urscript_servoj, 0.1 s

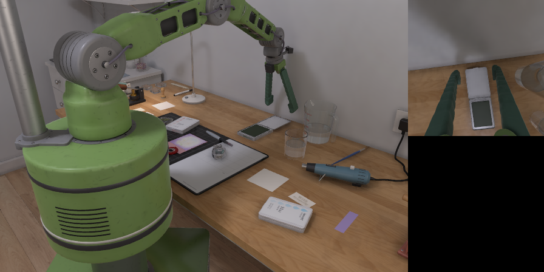R joints 40 73 45 -2 44 6, 732 -559 833, 22 -22 -95, -70 -71 0, 108. Torso joints 10. Camera -719 -315 1385, 90 6 -44, 6 -100 -2
servoj([0.6915, 1.2725, 0.7811, -0.0362, 0.7739, 0.1071])
rq_move(59)
set_torso([0.010])

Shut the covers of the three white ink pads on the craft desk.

servoj([0.6921, 1.2815, 0.7707, -0.0358, 0.7752, 0.1064])
